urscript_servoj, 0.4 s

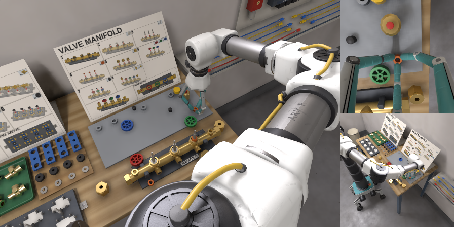R joints 67 69 -89 76 -94 68 -52, 498 -478 25, 0 0 -100, -50 -86 0, 13, tips 0 -12 199, 12 7 199, -11 7 199. Torso joints 511. Base. Camera 10 -193 769, 55 -20 -81, -38 -92 -3
servoj([1.1712, 1.2064, -1.5573, 1.3326, -1.6336, 1.1842, -0.9054])
rq_move(235)
set_thumb([0.000, -0.012, 0.199])
set_index([0.012, 0.007, 0.199])
set_middle([-0.011, 0.007, 0.199])
set_torso([0.511])
set_base([0.000, 0.000, 0.0000])

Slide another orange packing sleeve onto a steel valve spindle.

servoj([1.2213, 1.2892, -1.5366, 1.6177, -1.6913, 1.2725, -0.7157])
rq_move(255)
set_thumb([0.000, -0.003, 0.195])
set_index([-0.001, 0.000, 0.194])
set_middle([0.002, -0.001, 0.193])
set_base([0.000, 0.000, 0.0001])
